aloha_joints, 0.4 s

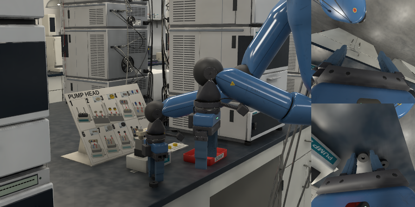R joints -31 26 52 0 -78 -17, 504 35 16, 0 0 -100, -74 67 0, 40. L joints 21 -23 138 0 -115 -21, 264 287 182, 0 0 -100, 0 100 0, 94. Torso joints 791. Base. Camera 16 1274 506, 36 -92 -18, -93 -37 0
[0.373, -0.400, 2.402, 0.002, -1.999, -0.372, 1.00, -0.537, 0.448, 0.906, -0.004, -1.355, -0.294, 0.43, 0.791, 0.000, 0.000, 0.000]

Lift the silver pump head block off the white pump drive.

[0.372, -0.401, 2.403, 0.001, -1.999, -0.371, 1.00, -0.530, 0.418, 1.035, -0.004, -1.454, -0.319, 0.73, 0.791, 0.000, 0.000, 0.000]
